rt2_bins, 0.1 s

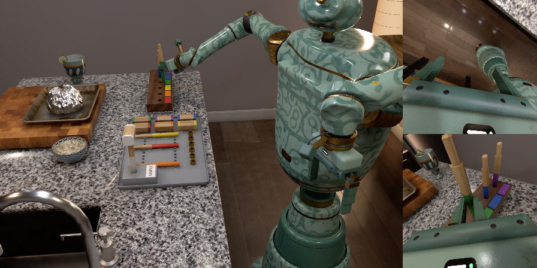R 359 -765 139, 44 -80 -40, -88 -48 0, 17. L 296 402 273, 0 0 -100, 0 -100 0, 110. Base. Camera 776 964 837, -28 -81 -52, -94 34 -2

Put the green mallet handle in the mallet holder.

0 130 122 126 125 128 127 255 128 128 128 128 128 128 0 128 128 128
